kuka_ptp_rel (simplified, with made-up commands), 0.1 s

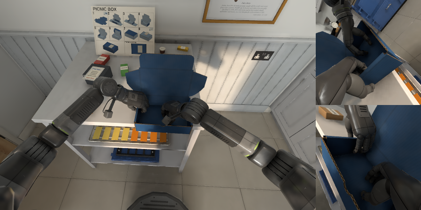R joints 37 26 -58 99 29 -58 31, 468 -21 879, 3 12 -99, 86 50 9, 29, tips 15 25 124, 21 69 125, 4 69 125, -12 69 122, -27 72 109. L joints 38 29 -41 86 69 -68 -64, 500 115 895, 27 0 -96, -1 100 0, 16, tips 15 -31 124, 21 -62 125, 4 -62 125, -13 -62 122, -28 -64 109. Torso joints 389. Base. Head 3 51. Camera 65 4 1476, 63 3 -78, 5 -100 0

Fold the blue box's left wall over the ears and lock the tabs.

R: GRIP(31.5)
L: PTP_REL {A1 -1.96, A2 0.99, A3 0.13, A4 2.76, A5 -2.54, A6 3.28, A7 -0.52}
L: GRIP(15.2)
L: SET_thumb({thumb_x 0.0, thumb_y -1.4, thumb_z -0.3})
